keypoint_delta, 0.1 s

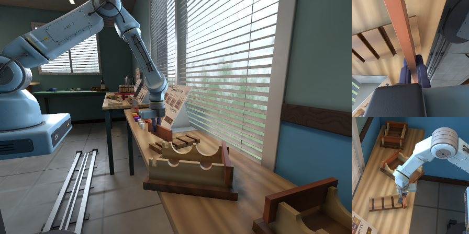R -80 211 743, 0 100 0, -82 0 -57, 11. Camera 1025, 0 21 98, 100 0 0

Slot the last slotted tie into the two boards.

R507463472492500492507500508
